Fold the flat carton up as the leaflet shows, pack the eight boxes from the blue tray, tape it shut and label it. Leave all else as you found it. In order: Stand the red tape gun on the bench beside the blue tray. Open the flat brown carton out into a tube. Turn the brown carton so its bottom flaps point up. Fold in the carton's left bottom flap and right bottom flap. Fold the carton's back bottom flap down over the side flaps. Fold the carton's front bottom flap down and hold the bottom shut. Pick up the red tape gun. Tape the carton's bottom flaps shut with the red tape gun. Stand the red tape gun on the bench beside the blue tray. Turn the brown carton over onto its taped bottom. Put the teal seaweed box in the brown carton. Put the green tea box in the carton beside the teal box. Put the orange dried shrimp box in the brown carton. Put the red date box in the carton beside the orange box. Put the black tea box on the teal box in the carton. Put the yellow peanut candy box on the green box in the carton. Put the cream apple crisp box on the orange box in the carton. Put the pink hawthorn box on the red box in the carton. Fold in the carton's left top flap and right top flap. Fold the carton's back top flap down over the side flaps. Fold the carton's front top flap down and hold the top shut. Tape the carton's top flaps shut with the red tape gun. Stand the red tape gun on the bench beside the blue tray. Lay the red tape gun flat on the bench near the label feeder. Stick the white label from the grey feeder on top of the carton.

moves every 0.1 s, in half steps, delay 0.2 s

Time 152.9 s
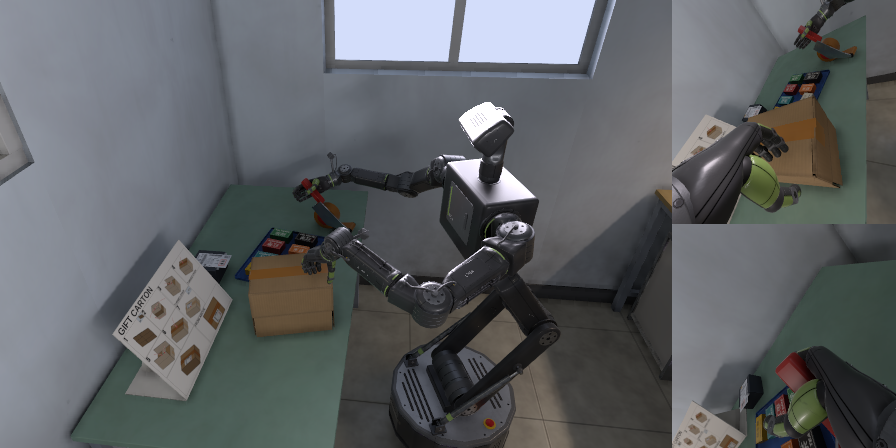C535 R456756668444507418425538554057t515509624i521581625m504581625r488581622l473583610e570742660 L486740517500600500558500419049t515485624i521421625m504421625r487420622l472418609e554704447

R522496548
R526498559
R526498559
R527496557501500498500 L501498498
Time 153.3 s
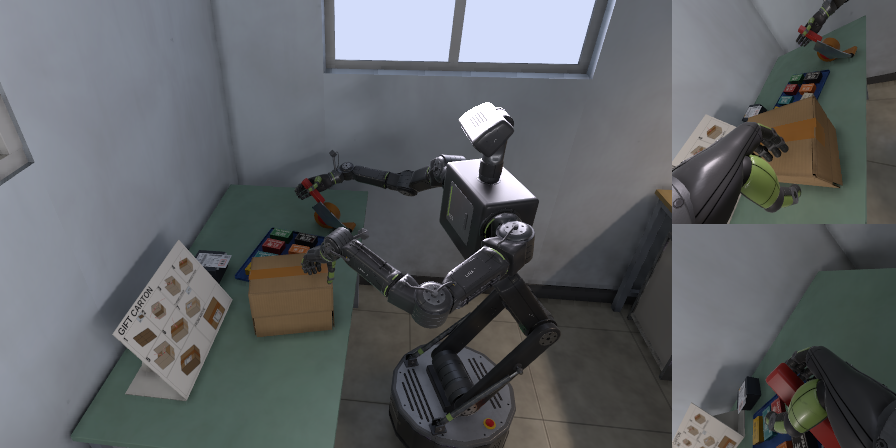C535 R460756677444506418425538554056t515511624i521582625m504582625r488582622l473584610e570740661 L486740517500600500558500419049t515485624i521421625m504421625r487420622l472418609e554704447

R526496553
R517496533
Ri500500501
hold
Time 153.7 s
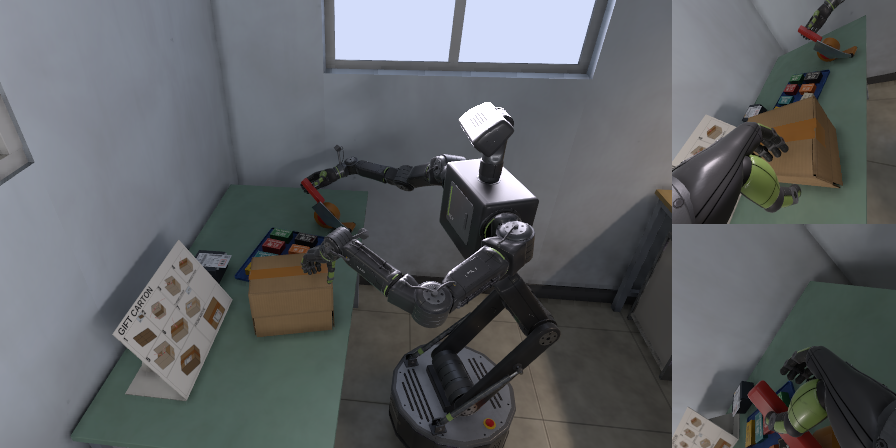C535 R464756688444507418425539554056t515511624i521582625m504582625r488583622l473584610e567735664 L486740517500600500558500419049t515485624i521421625m504421625r487420622l472418609e554704447

hold
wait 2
R504494495
hold
hold
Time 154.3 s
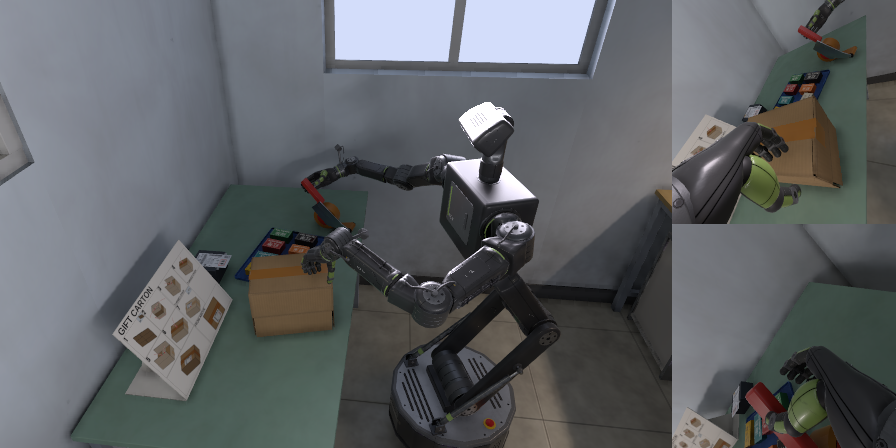C535 R464756687444507418426539554056t515511624i521582626m504582625r488583622l473584610e567736664 L486740517500600500558500419049t515485624i521421625m504421625r487420622l472418609e554704447

hold
B502500498
B510500490
B521500478
B533500465
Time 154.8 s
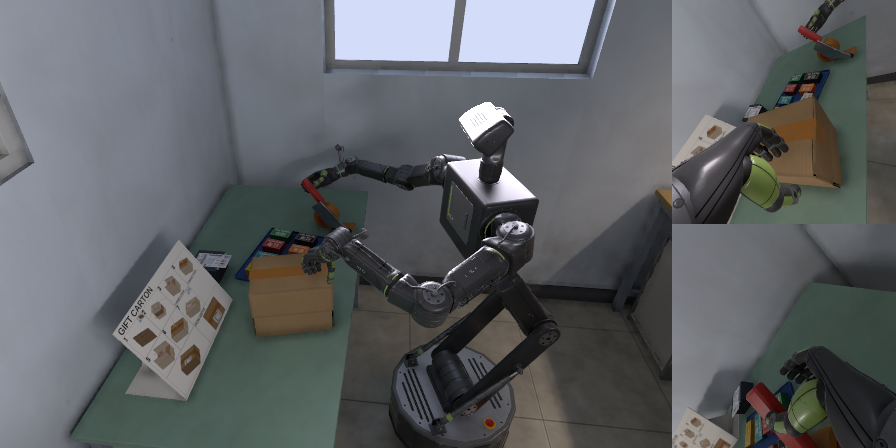C535 R465756688443507418426539555056t515511624i521582626m504582625r488583622l473584610e567736664 L485739518500600500558500418049t515485624i521421625m504421625r487420622l472418609e551704448

B542499456
B548499450
B551499447
B551498446
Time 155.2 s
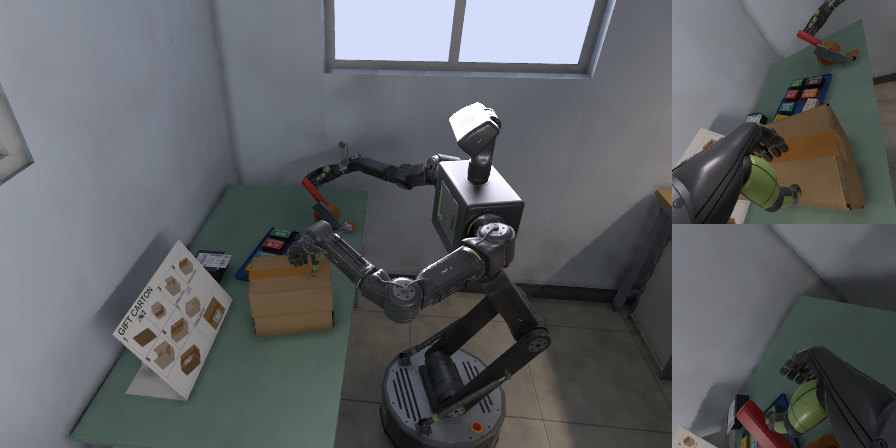C535 R466756701434507425432539563056t515511624i521582626m504582625r488583622l473584610e565736666 L467740530500600500549500413049t515485624i521421625m504421625r487420622l472418609e522704454

B548498449
B543499455
B535500463
B525500473
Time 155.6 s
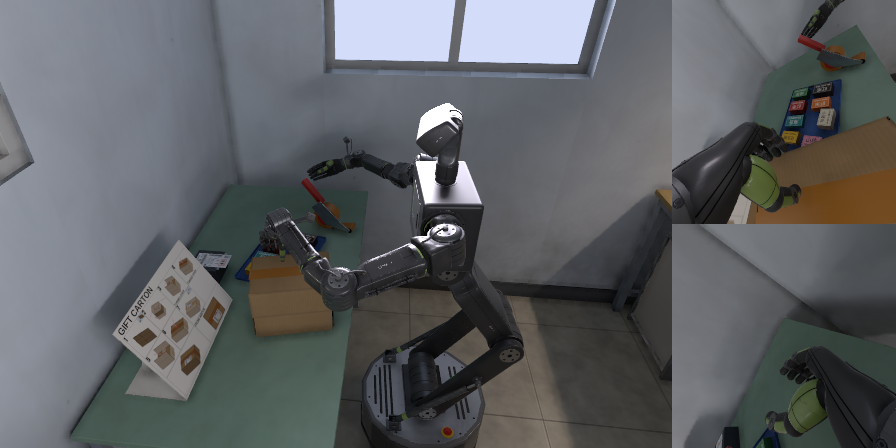C535 R470756720423507436443539573056t515511624i521582626m504582625r488583622l473584610e563736670 L444740551500600500534500406049t515485624i521421625m504421625r487420622l472418609e487704467

B513500486
hold
hold
hold
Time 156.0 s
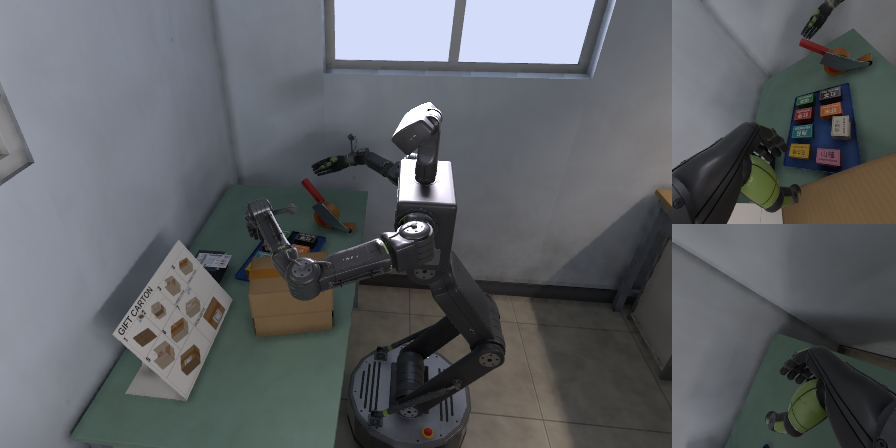C535 R472756728419507442448539576056t515511624i521582626m504582625r488583622l473584610e563736671 L435740561500600500527500404049t515485624i521421625m504421625r487420622l472418609e476704472

hold
hold
hold
hold
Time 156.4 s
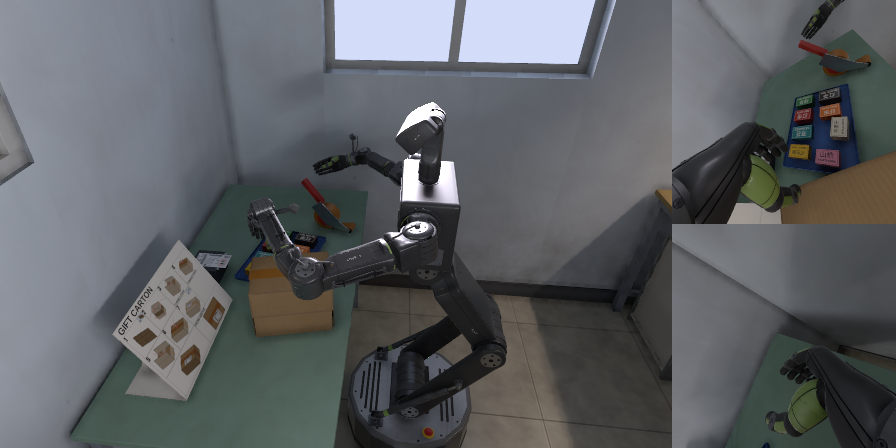C535 R473756728419507441448539576056t515511624i521582626m504582625r488583622l473584610e562736671 L436739560500600500528500404049t515485624i521421625m504421625r487420622l472418609e477704472

hold
hold
hold
R505464473507490511500t500505500i500498500m500499501r500497500l500497500 L502470491508500499500
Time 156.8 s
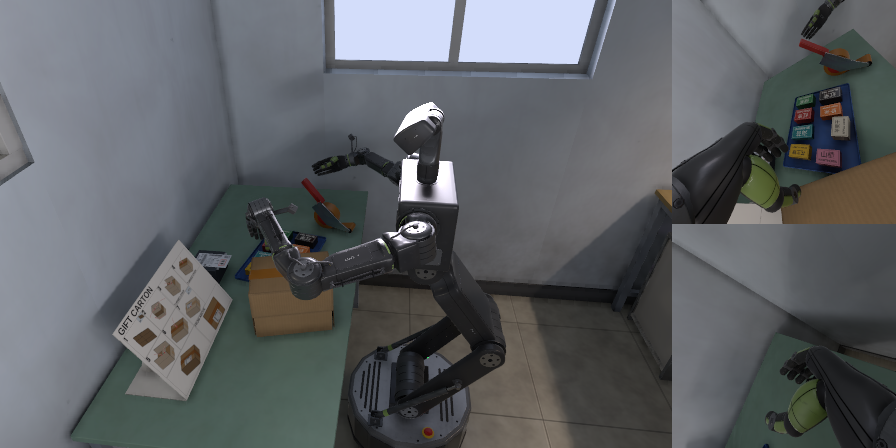C535 R473756728419507441448539576056t515511624i521582626m504582625r488583622l473584610e562736671 L436740561500600500528500404049t515485624i521421625m504421625r487420622l472418609e476704472

R508432444510482522500t501516498i500492499m500496500 L504442483516500500500
R515432421513478524500t500507500i500497500m500498500 L509434465518500500500
R519448406515478526500t501518497i500490499m500493499 L512444452520500498500
R520462399514478527500t499493501i500503500m499500500 L512460442520498498500
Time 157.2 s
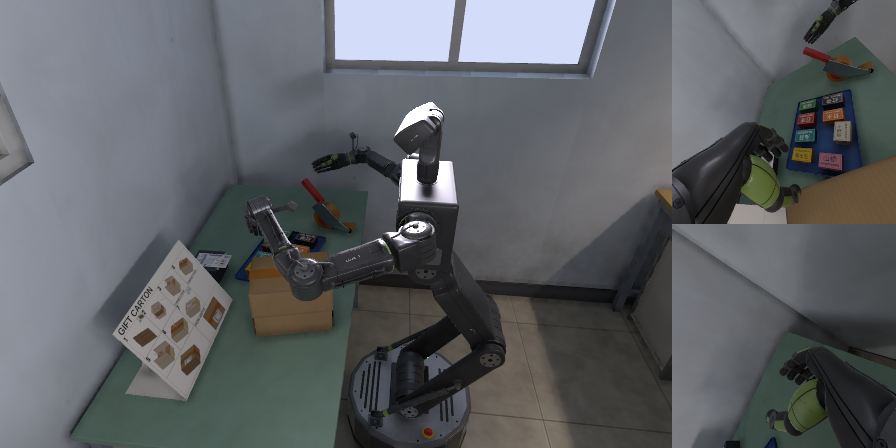C535 R474747720424503435438529573044t516520624i521578625m504580625r488580622l473582610e569740668 L436732559500600507528507404049t515485624i521421625m504421625r487420622l472418609e478703467

R516472398512478526500i500503500m500501500 L513476435518498500500
R516476398512478526500 L515490429518500500500
R514480397514478527500e514538459 L517500428520500498500
R514484397514476527500 L517508428520500498500
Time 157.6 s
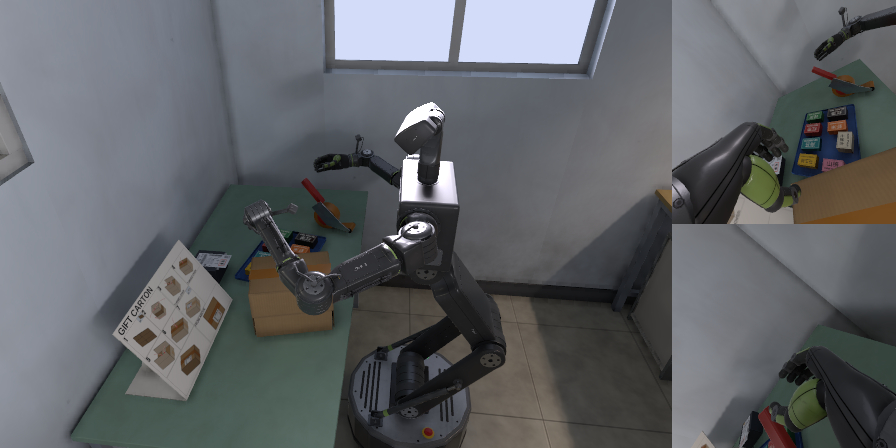C535 R478739698435497424424508564046t515517624i521578625m504579625r488580622l473581610e575750659 L439724546500598522529521406049t515485624i521421625m504421625r487420622l472418609e486706453

R514486394512476526500 L518512429518500500500e556518440
R513490395512478526500 L518518429518500500500e558514444
R510492396513478524500 L517522430518498500500
R510494396515478526500 L519528432518498500500
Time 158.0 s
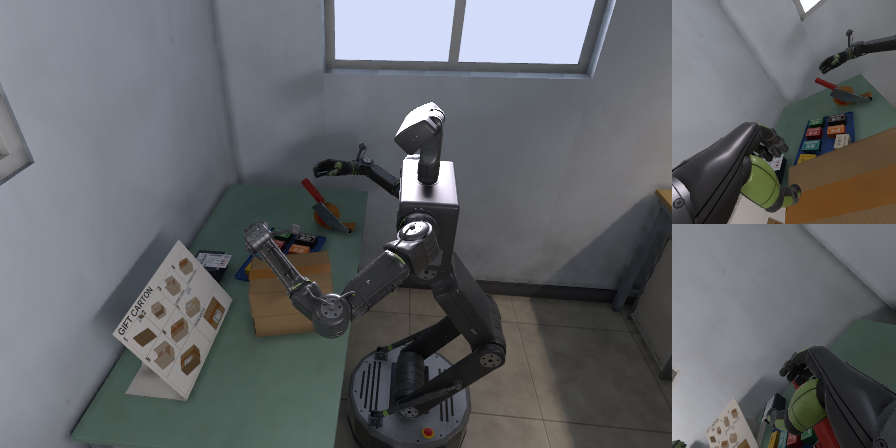C535 R480736675450494414415486550050t515515625i521579625m504580625r488580622l473581610e576758649 L442726532501593536529534410049t515485624i521421625m504421625r487420622l472418609e498711439

R508496394514478527500 L517530433520500498500
R507500393512478526500 L519532435520500498500
R506502395513478524500 L517534436518500500500
R504504396513478524500 L519536437518500500500
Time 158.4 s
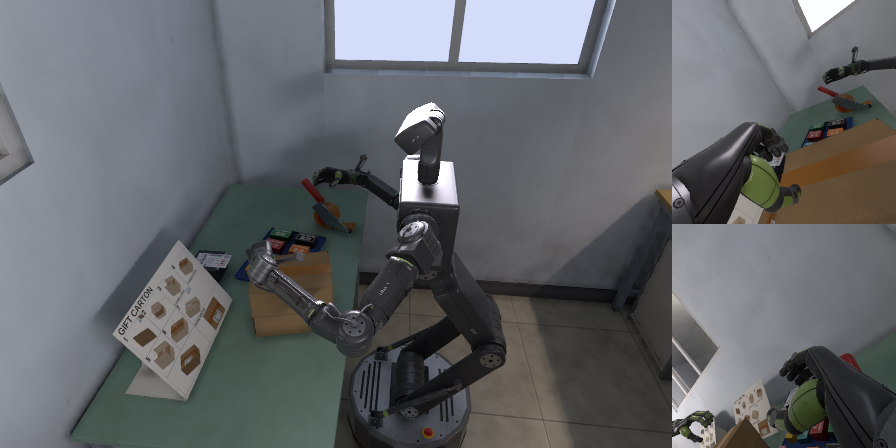C535 R482736652466496406413464534050t515515625i521579625m504580625r488580622l473581610e573765639 L445732517501587549530547417049t515485624i521421625m504421625r487420622l472418609e511714430

R501506396512478526500 L519538440518500500500
R500510398512478526500 L522540443517500499500
R499512397515478526500 L521542444517500499500
R495516398515478526500 L521544447518500500500e534522494
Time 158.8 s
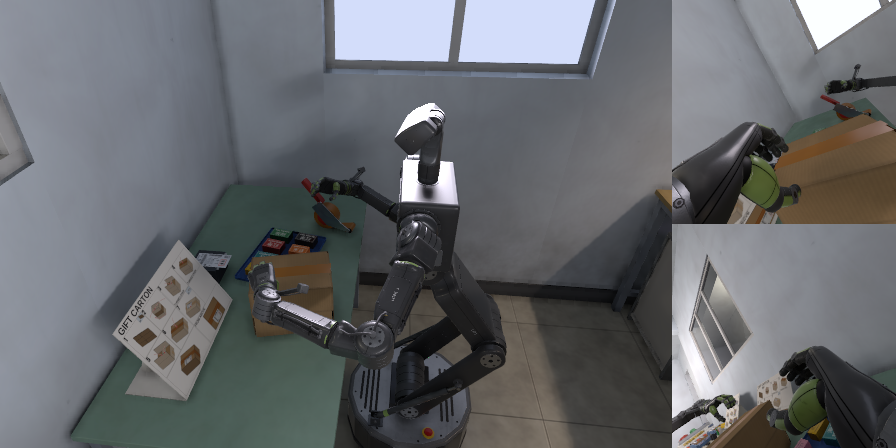C535 R483737628482501402417446515050t515515625i521579625m504580625r488580622l473581610e569769630 L449740504501579561530558425049t515485624i521421625m504421625r487420622l472418609e521716425

R492520399513478524500 L521546450518500500500e533536502
R486526399513478524500e472502484 L524550453518500500500e529548509
R483528402512480526500e470498495 L526552457518500500500e528556516
R478536408513480524500e462496502 L527556465518500497500e526564525
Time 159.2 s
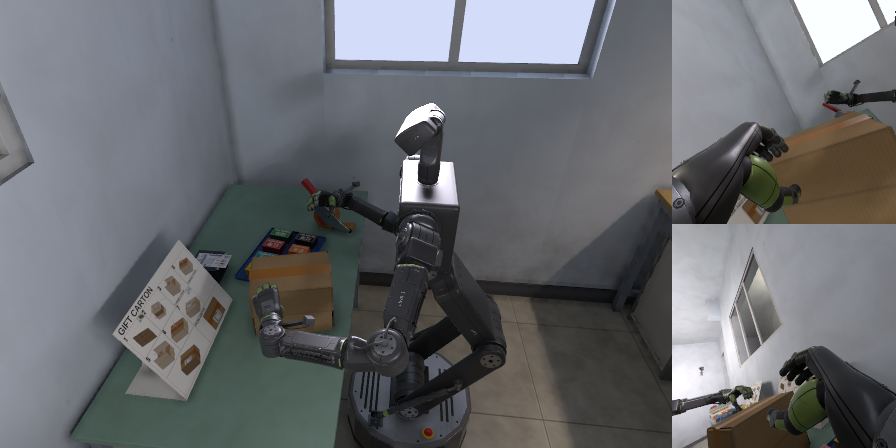C535 R481742605498510400428430495050t515515625i521579625m504580625r488580622l473581610e562771623 L453749493501569572531568434049t515485624i521421625m504421625r487420622l472418609e528723425

R470542412515480526500e446492502 L528560474517500499500e523570532
R461548419515480526500e432486503 L529560488518500500500e522572539
R454554427513480524500e421480504 L530560505518500500500e521572547
R447562442513478524500e404468508 L528552529517500499500e518572552
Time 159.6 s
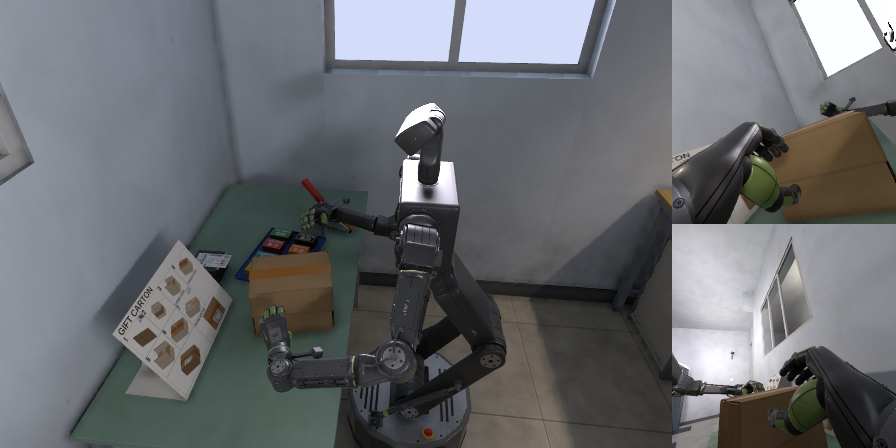C535 R475751585511521403446419477050t515515625i521579625m504580625r488580622l473581610e551769623 L458762486501558581532577444049t515485624i521421625m504421625r487420622l472418609e534738432

R440566460515480526500e392458498 L524540546517500499500e517568557
R444558479513484522500e401456487 L517524548514500499500e513554550
R455546491510488516500e414454484 L511512543511500499500e509538542
R461540496508490515500 L510506537510500501500e506528534
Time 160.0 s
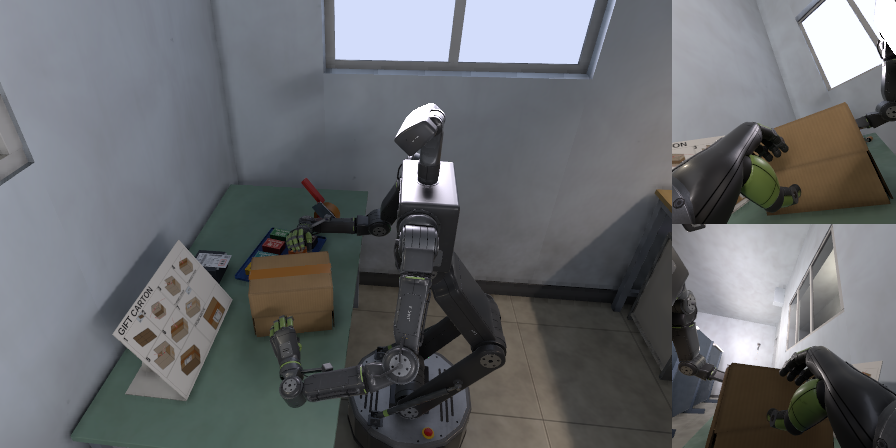C535 R463765573521533408466414461050t515515625i521579625m504580625r488580622l473581610e529761623 L463772492501547589533583456049t515485624i521421625m504421625r487420622l472418609e538752443

R470532498508492512500 L510506532508500499500
R484516500505496507500 L506502518
hold
R502498501500500500500
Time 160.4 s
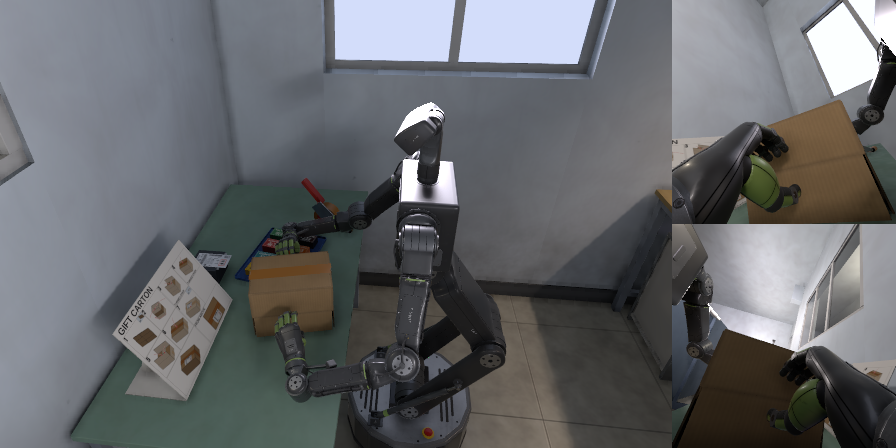C535 R455773572524540412477414455050t515515625i521579625m504580625r488580622l473581610e515751620 L465774499502540591533586462049t515485624i521421625m504421625r487420622l472418609e540757448

hold
hold
hold
hold
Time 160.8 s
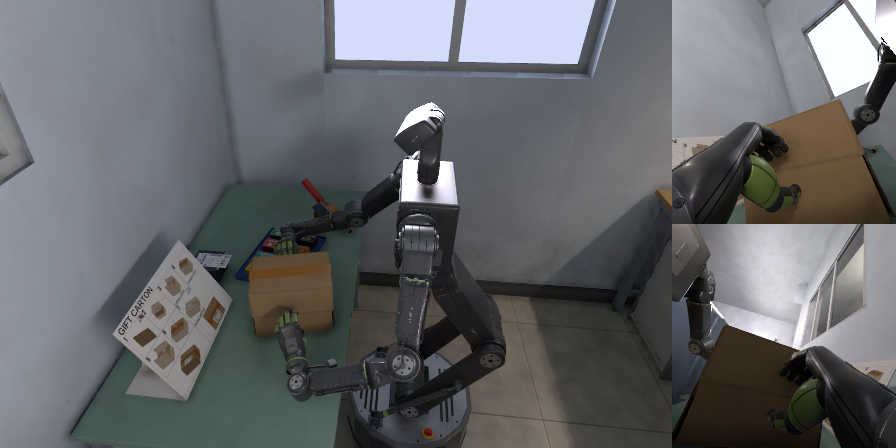C535 R455773573524540412478414454050t515515625i521579625m504580625r488580622l473581610e514750620 L465774499502540591533586461049t515485624i521421625m504421625r487420622l472418609e540757448

R503498505 L502498504
L500498506
hold
hold
hold
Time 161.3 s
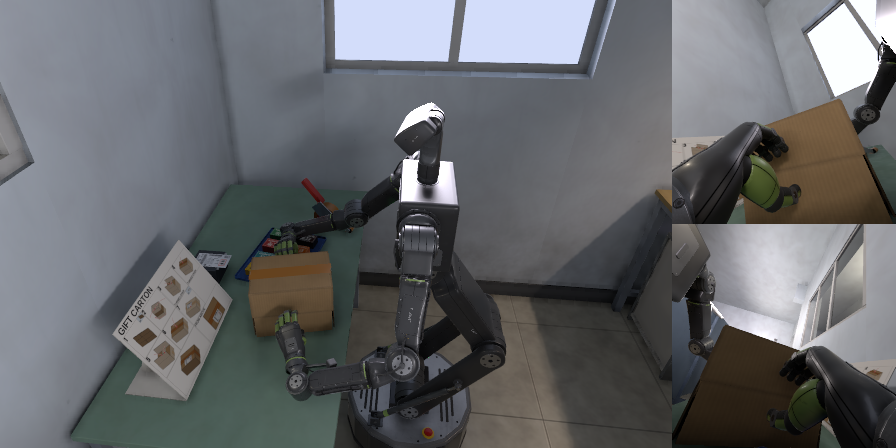C535 R455773573524540412477414454050t515515625i521579625m504580625r488580622l473581610e514750620 L465774500502540591533586461049t515485624i521421625m504421625r487420622l472418609e540757449

R506502481499500504500 L499500520500502506500
R508506462498502509500 L495502537499502510500
R508506462498502509500 L495502537498502509500
R506502474 L498500527
R504498485 L500498516
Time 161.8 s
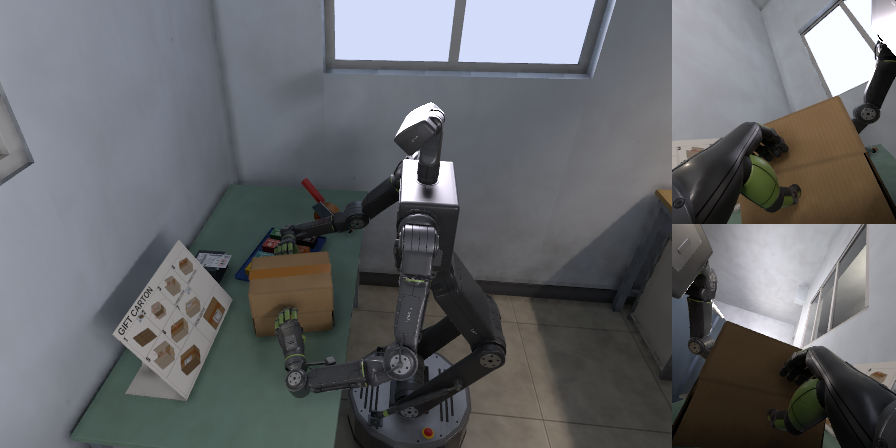C535 R456774568522540411480413455050t515515625i521579625m504580625r488580622l473581610e516753617 L464774505501540591529587461049t515485624i521421625m504421625r487420622l472418609e538759452

hold
hold
Ri500503500 Li500497501
R504498495 L502496507
R509480492503500490500i500504501 L504480508501502490500m499499500
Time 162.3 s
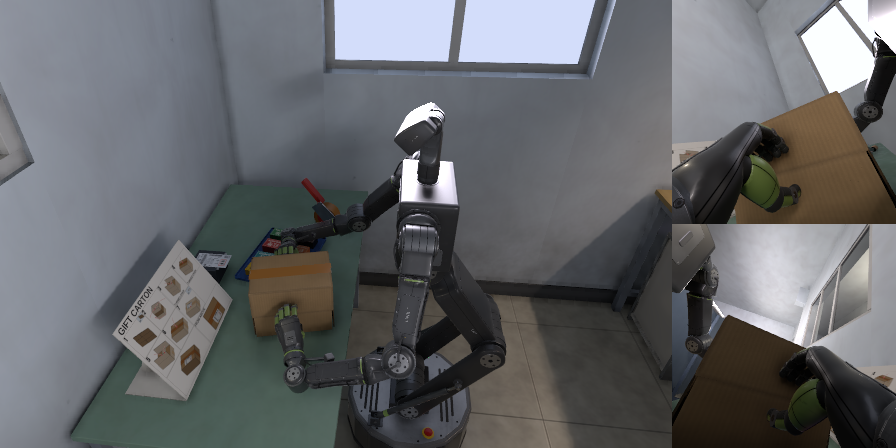C535 R456774566521540411481412456049t515515625i521577625m504580625r488580622l473581610e516753616 L463774506501540592528588461048t515485624i521423625m504421625r487420622l472418609e538759452

R515462489504502480500 L504462508502504479500i500495501
R519450487503506471500i500507501 L503450505502506470500i500493501m499498501
R522448487503506466500i500509501 L503448503503506466500i500491501e499476467
R522458487503504463500i500511501m499503501 L503458503503506463500i500489501m500497502e499480473
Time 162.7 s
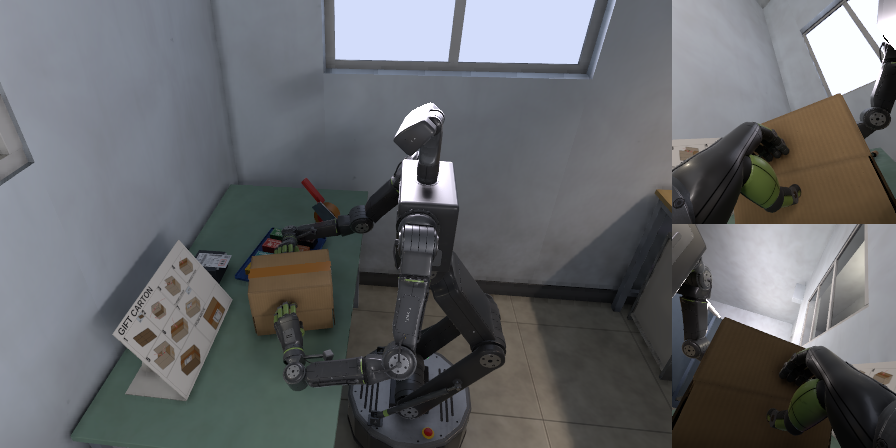C535 R457769565524539411472415455046t515515625i521574625m504577624r488580622l473581610e523758618 L464769506506539592537585462046t515485624i521426625m504423624r487420622l472418609e539757449

R519468487503504463500i500511501e534518516 L505468504503506463500i500488501m500496502e502492488
R516474487504504461500i500512501m499504502e532512524 L505472504503506463500i500487500e502494491
R517474486501504462500i500513501m500504502e529510522 L506474505501506462500i500487500m500495501
R520474486501504462500i501513501m500505502 L506474505501506462500i501486501
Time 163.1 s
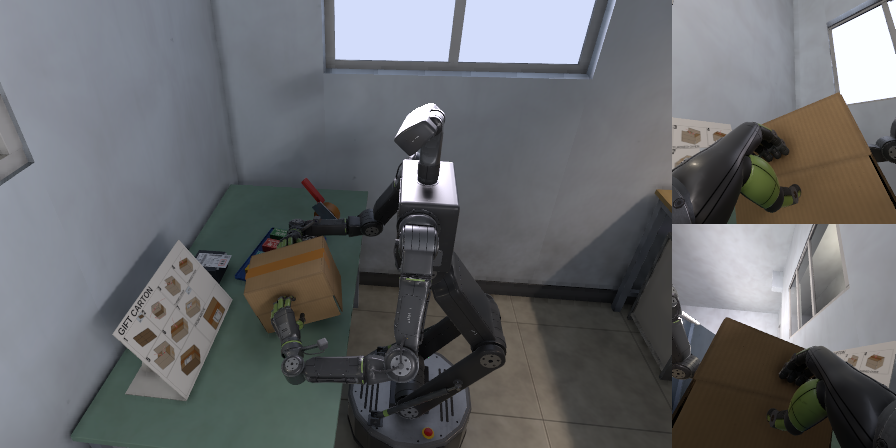C535 R461761564530533411448427456047t515515625i521575625m504577625r488580622l473581610e531762622 L464761505520533592556573461046t515485624i521425625m504423625r487420622l472418609e539754445

R520476486503504463500i501513500 L506476505501508462500i501487501m500495501e499488489
R519476484503502463500 L505476507501508462500i501487501m501495501e498496496
R519480484501502462500i501513500 L506478508500506463500i501487500
R517484483501502462500m500504501 L505484510500506463500m500496500
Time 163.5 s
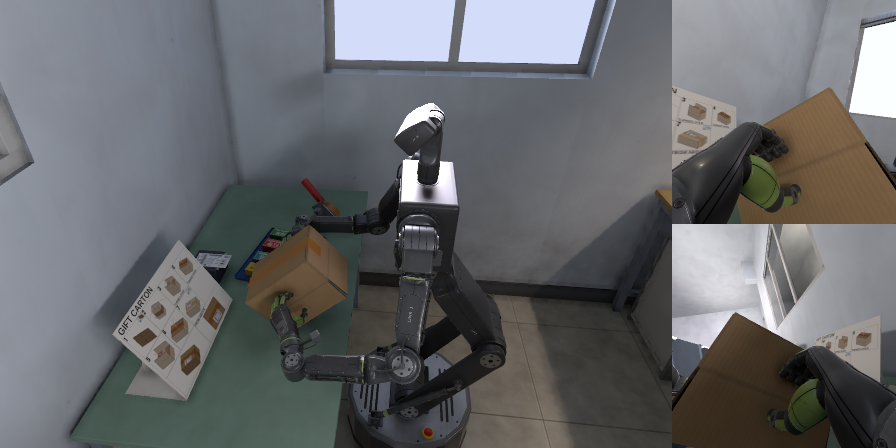C535 R463755563534525409428445458049t515515625i521578625m504579626r488580622l473581610e537764627 L465755503532525591573555459049t515485624i521422625m504421626r487420622l472418609e539751442

R516488485501502462500 L504488508500506463500i501487500
R514490483500502463500 L504490508498506462500e496490492
R514492483500502463500m500504500 L505490510498506462500e500492494
R514492483498502462500i501511501 L505490510498506462500
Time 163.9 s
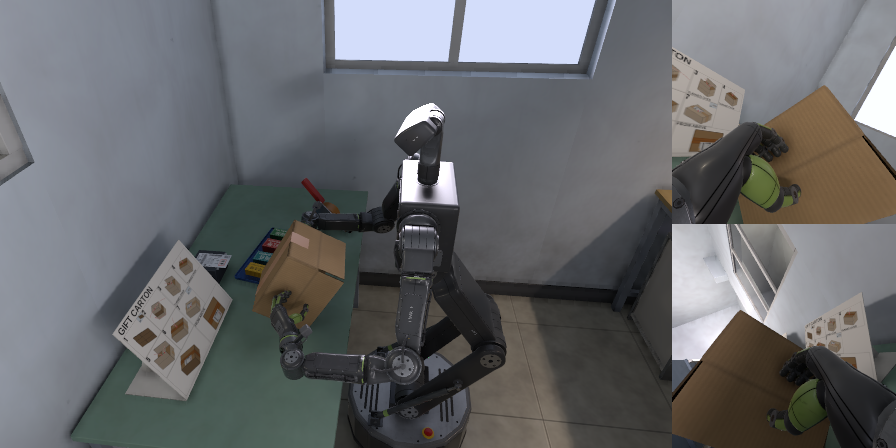C535 R465752562536514408414468462050t515515625i521579625m504579626r488580622l473581610e542764630 L465752502540515591585533458050t515485624i521421625m504419625r487420622l472418609e539748438

R516492485498502462500 L505492510498506462500i500488501m500499501
R516492485500500463500 L505492510498506462500m500500501
R516492482500500463500 L507490511499506465500
R516492482498500462500 L507490511499506465500m500501500
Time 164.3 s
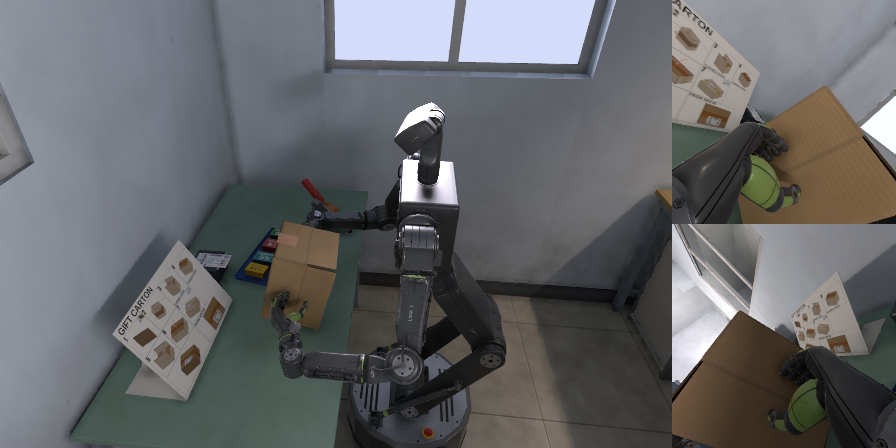C535 R467750561534502406406492466051t515514625i521580626m504581625r488580622l473581610e546764634 L465750501544503590590507456051t515485624i521420625m504418626r487420622l472418609e538744435

R516492482498500462500m500501500 L507492511498506462500i501489500
R516496482498502462500 L505494512498506462500m500502499e494492495
R516500482498502462500i500510500m501500500 L505498512497506463500e494496498
R516506482497504463500 L505504512496506465500e488486492
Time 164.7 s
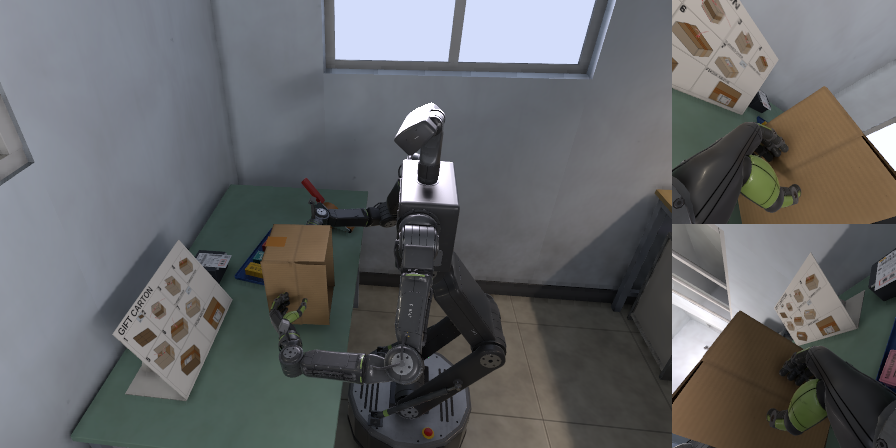C535 R468749560529492405406518470051t515514625i521580626m504581625r488580622l473581610e548762639 L464749500544492589588482455051t515485624i521420626m504419626r487420622l472418609e538740432

R513508482497504466500m500499500 L505508512494506466500e487482491
R509504484500500479500m499498500 L505504512497506479500
R506500487499496492500 L507498514499506492500i500490500
L508496515i500491500
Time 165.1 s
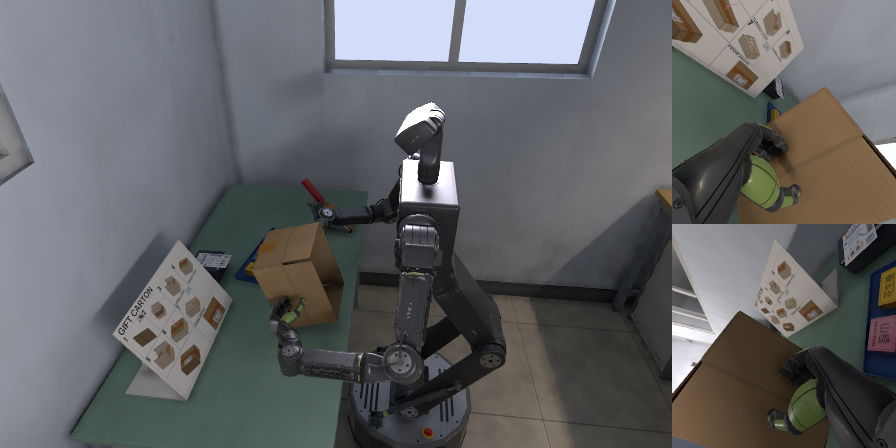C535 R469750559520484403412541475051t515514625i521579626m504581625r488580622l473581610e550761642 L463750500542485590580459456050t515485624i521419626m504420625r487420622l472418609e536737431

R508496488
Li500492500
Li500493500
R509502487499498489500 L508500515499504489500
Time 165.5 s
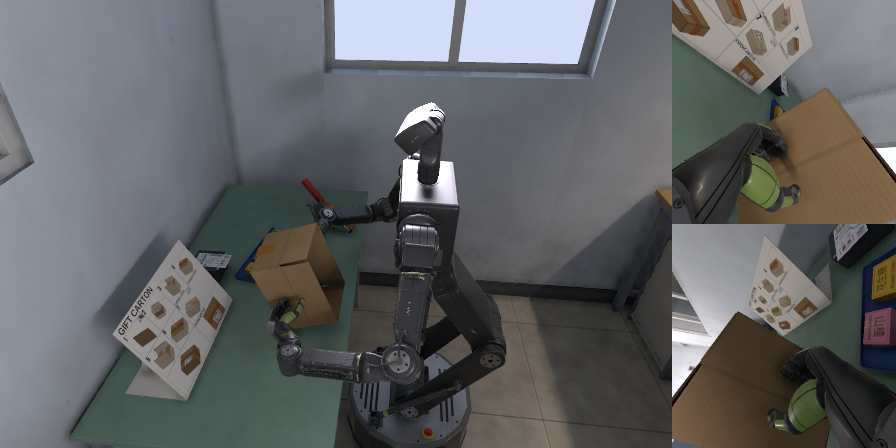C535 R469750559520484403413543475050t515514625i521579626m504579625r488580622l473581610e550761642 L463750500541485590579457456051t515485624i521418625m504420625r487420622l472418609e536737431

R510508482498502475500i501510500 L505506512498506475500i501494500
R513510482497504466500 L504510511496506468500i501494501
R513510482497504463500 L504510511494506464500
R511510483497504463500i501510500 L504510511494506464500
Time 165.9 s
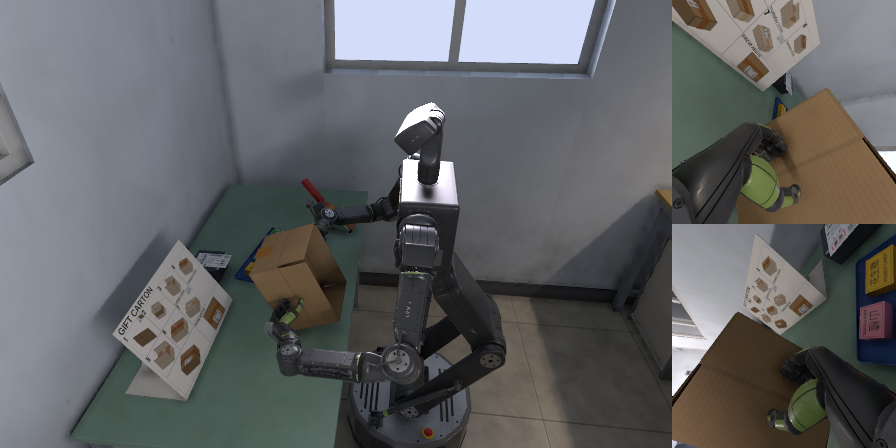C535 R469752558515481403418553477050t515514625i521579625m504579625r488580622l473581610e551760644 L462752500540482590573447457050t515485624i521420625m504420625r487420622l472418609e535735430

R510512482497504463500 L502510513494506464500
R507512482495504462500 L502512513494506464500
R507512482495504462500 L501512514494506464500
R506512484495502462500 L500512516491506464500
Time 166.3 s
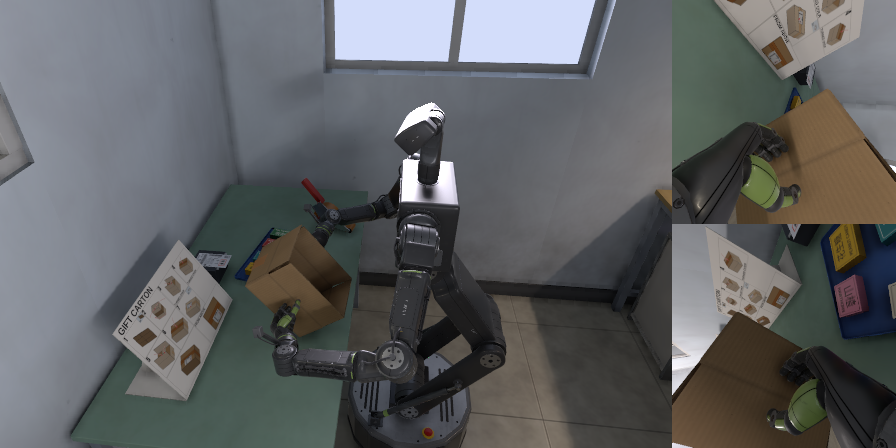C535 R470755556502477403434573481051t515514625i522581625m504579625r488580622l473581610e551759647 L461755499535478591556427461050t515485624i521420625m504420625r487420622l472418609e531732429

R504512483495500462500i500507501 L500512516491506464500
R503514484495500462500i499506501 L500512516491506464500
R503512484494502464500i499505501 L501512517493506462500i500494500
R503514484494502464500 L501514517494504464500
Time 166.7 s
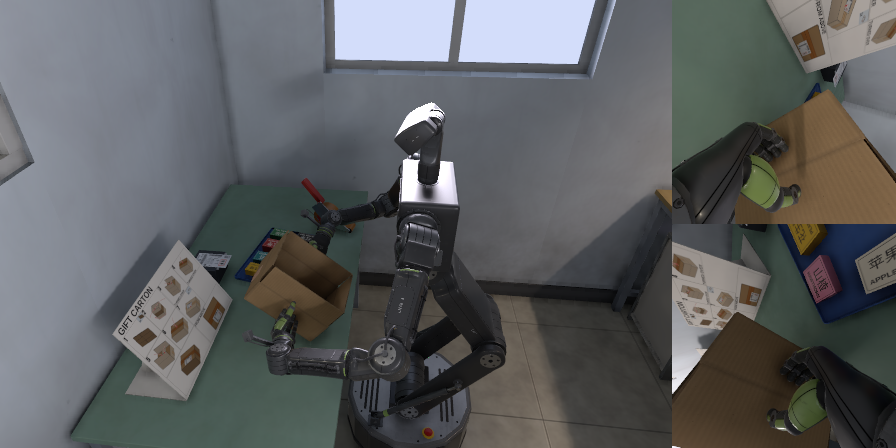C535 R469759556491476403456588483051t515514625i522582625m504579625r488580622l473581610e549758647 L459759499529477593534412467050t515485624i521420626m504420625r487420622l472418609e526731430

R500516484494500464500i500504500 L500518518493504462500
R499518486493498462500i500503500 L500520518491504464500i500495501
R496522486493498462500 L499522520491504464500
R495524488495498462500i500502501 L499526520491504464500i500496501
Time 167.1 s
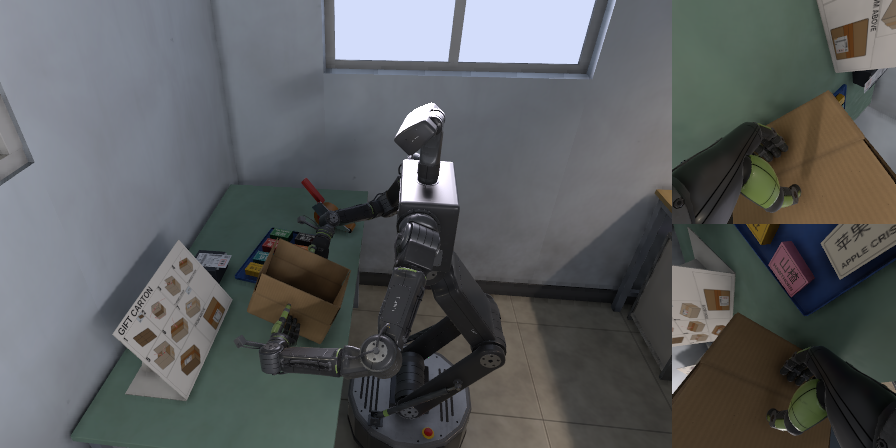C535 R469764555481478404481597482051t515514625i521582625m504579625r488580622l473581610e547757646 L457763499523478595509403476050t515485624i521419625m504420625r487420622l472418609e521731432

R495526488495498462500 L499526520491504464500i500497501
R495526488494498466500i500503501 L500526521493504465500
R495526488493498471500 L500526521495502469500i500499500
R498524487493498481500 L503526521498502480500i500501500
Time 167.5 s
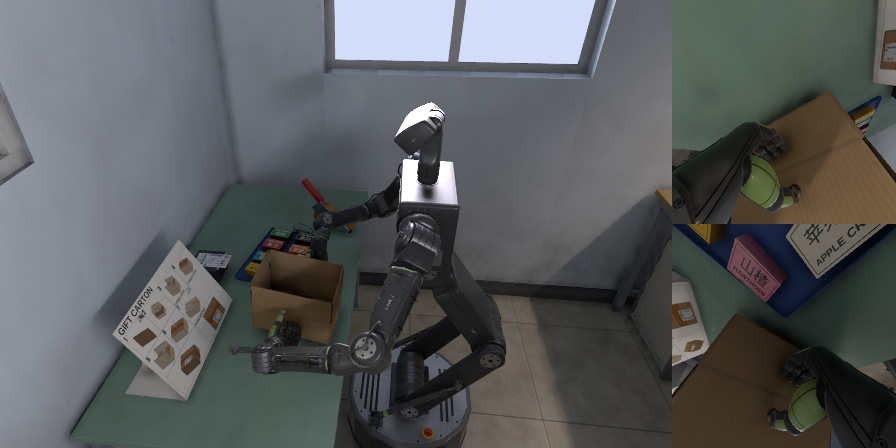C535 R467770555475483405509598480050t515514625i521580626m504579625r488580622l473581610e543757644 L455770499519483597484402486051t515485624i521417626m504421625r487420622l472418609e515733437

R500524487495498490500i501504500 L504526520502502491500
R504514495496498499500 L505516507
R507500511496498505500 L502504491506502502500m500498501
R509494523498500506500 L500494479503500505500i500492501
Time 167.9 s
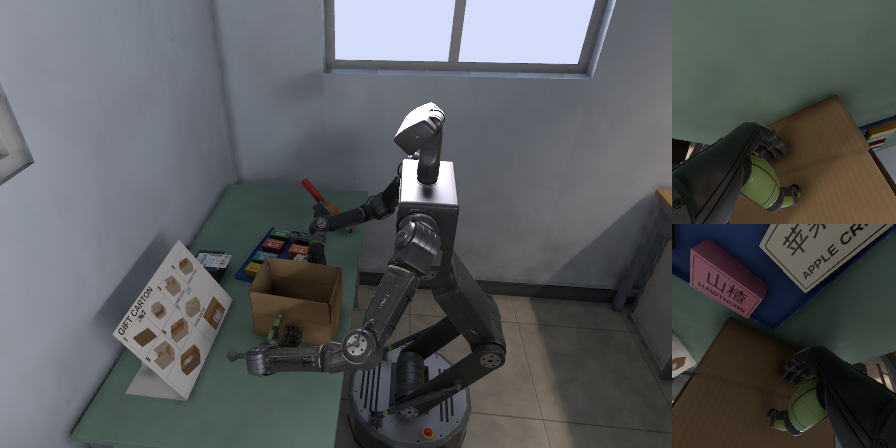C535 R466776555474485405521596479048t515514625i521577625m504579625r488580622l473581610e542758643 L455776500517485597473404490046t515485624i521426625m504423624r487420622l472418609e512735440

R510490532499500507500i499500500 L496488471502500507500i500499500
R508492525500500506500i499497500 L498490477i500502499
R505496512
L503498500
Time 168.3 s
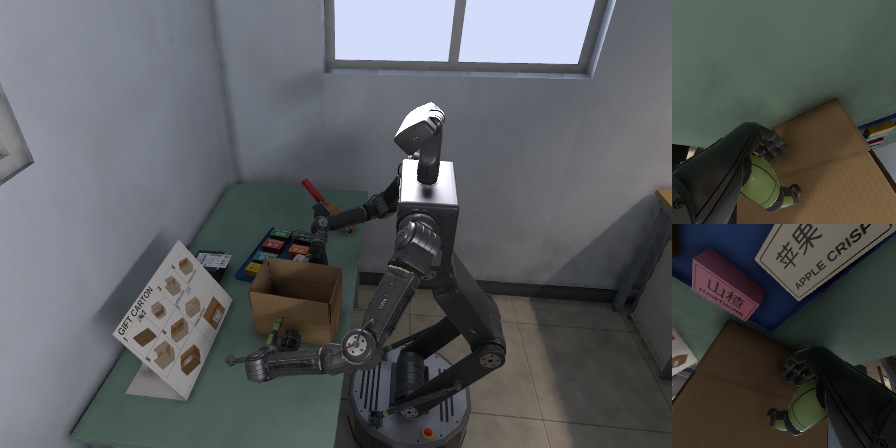C535 R468775560475483405517596479051t515514625i521583626m504579625r488580622l473581610e545757646 L454775495519483597476404488051t515485624i521418626m504420625r487420622l472418609e512734440

Ri500499500
hold
hold
R499486517511494509500 L489494504494506510500t500509500i500492500m500492500r500491500l500492500
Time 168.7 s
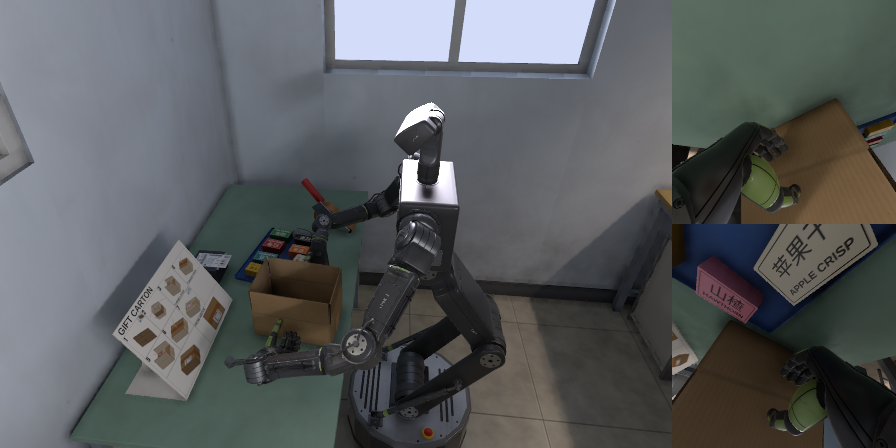C535 R468775560475483405516596479050t515514625i521580626m504579625r488580622l473581610e545757646 L454775495519483597476404488050t515485624i521420625m504420625r487420622l472418609e512734440

R494476535521486518500 L476490506488514521500t500521500i500480500m500480500r500480500l500486497
R493472542524484521500 L469488508486516522500t500526499i500475499m500475500r500475500l500482494
R495472540526484519500 L469490508485516521500l500486493
R496470539527484520500 L472490508485516524500
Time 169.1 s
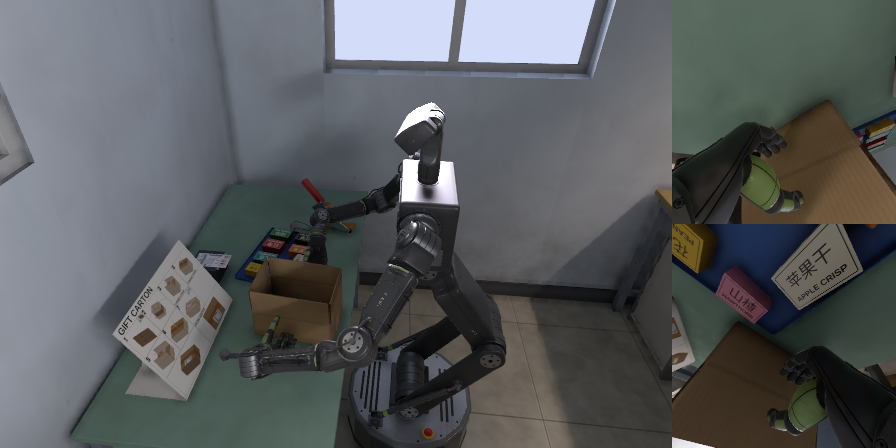C535 R467772566484493402507599492050t515514625i521580626m504579625r488580622l473581610e542752651 L450774496528492596487401496086t515503625i521402626m504403626r487402622l473406608e507733442

R496470536526484522500 L474488506485516524500r500497500
R496472536524484521500 L472488505485516524500
R496470536524484521500 L471486507486516522500l499496498
R496470539524484521500 L474488506486516522500
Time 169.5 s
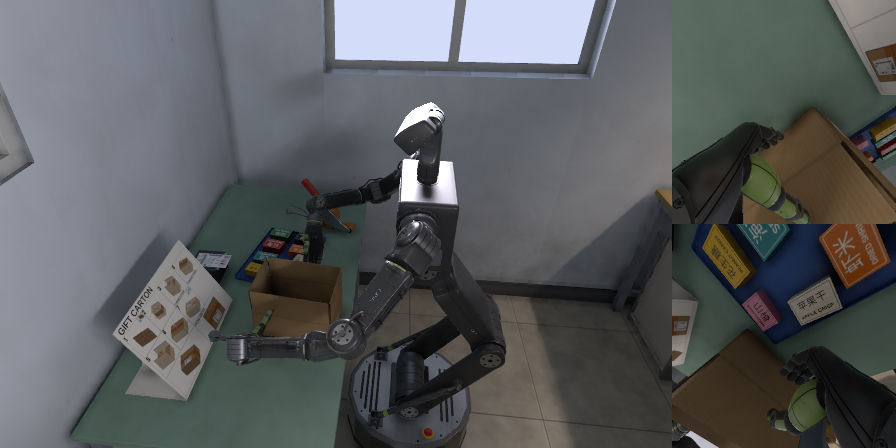C535 R466767574495512401492599512050t515514625i521580626m504579625r488580622l473581610e538745656 L444773497540508591505400507096t515513623i521394624m504394626r487393622l473399604e501730446

R496472539524484521500 L474488506483516523500
R496472536524484521500 L474486506483516523500
R497470534524484521500 L474486506485516524500
R497470534524484521500 L474486506486516522500e480480512
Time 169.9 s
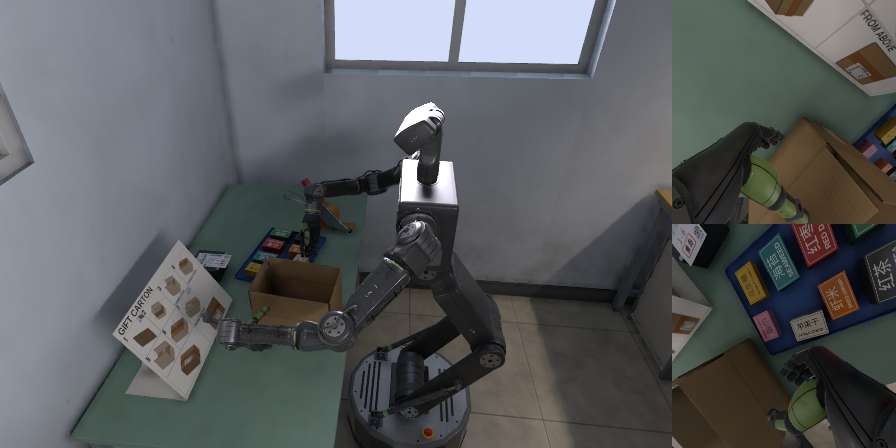C535 R465761582504530405475592529050t515514625i521580626m504579625r488580622l473581610e535738661 L437772498548526584523404516096t515513623i521394624m504394625r487393622l472396602e496726449

R496470536526486522500 L474486506486516522500e481478510
R496472536526486522500 L474486506485516524500
R497472534526484519500 L475488505485516524500
R499472536526484519500 L475488505486516522500
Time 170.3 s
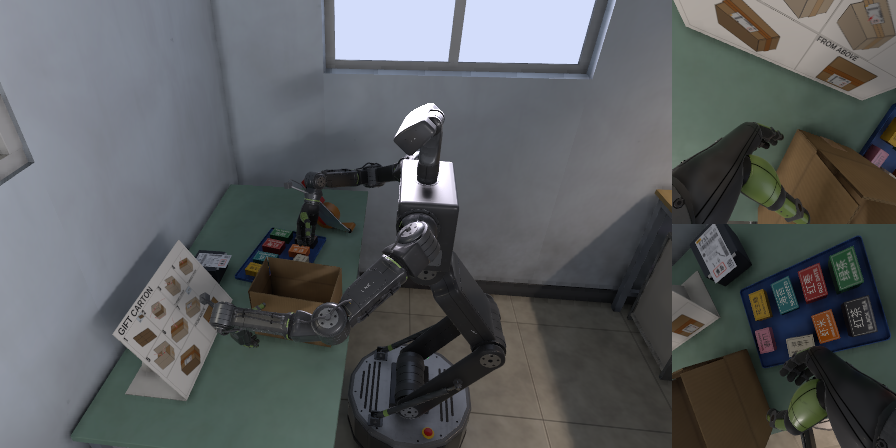C535 R464756590508550413457580542050t515514625i521580626m504579625r488580622l473581610e533732664 L431770498552543574542412521096t515513623i521394624m504394625r487393622l472395602e492722451

R497470534524484521500 L475488505486516522500
R498472533524484521500 L475488508485514524500
R498472533524484521500 L475488508485514524500
R500472534524484521500 L476486506486516522500
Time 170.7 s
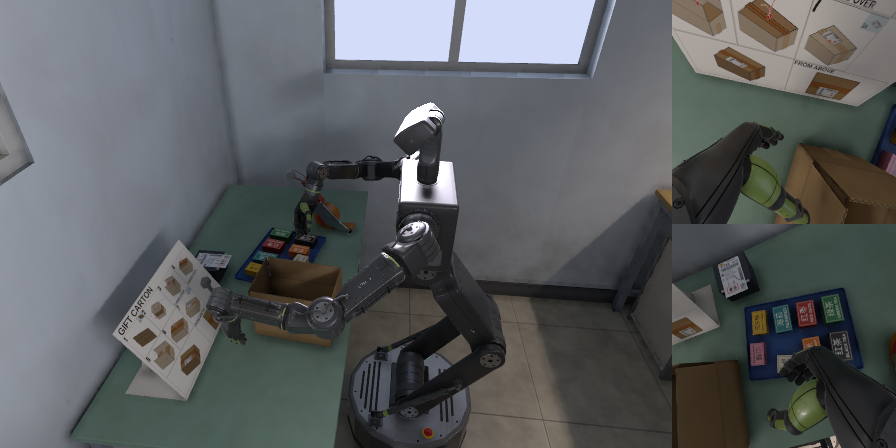C535 R464751598509567426441564550050t515514625i521580626m504579625r488580622l473581610e532726667 L425769499551559563559423524096t515513623i521394624m504394625r487393622l472395602e489720453

R500472534524484521500e505472515 L476488506486516522500
R497472534526486522500e505472515 L476490506485516524500
R498472533526486522500 L475488508485516524500
R498472533526484519500 L475490508486516522500
